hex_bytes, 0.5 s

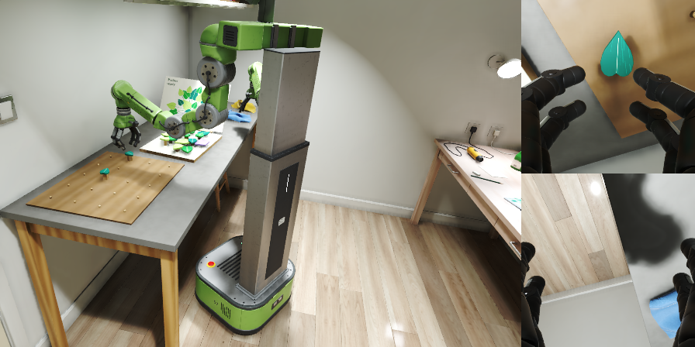R 6 579 1939, 0 100 0, -90 0 44, 126, tips 18 -74 147, 18 74 147, -18 74 147, -18 -74 147. L -564 635 1418, 1 100 0, -60 0 -80, 42, tips 18 30 146, 18 -29 147, -18 -30 147, -18 30 146. Base. Camera 714, 5 45 89, 100 -10 0

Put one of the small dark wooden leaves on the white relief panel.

8058027FE8008008000008008008008008008008008008008008008008178648458037EB801AC68008008008008008008008008008007F3800800800800
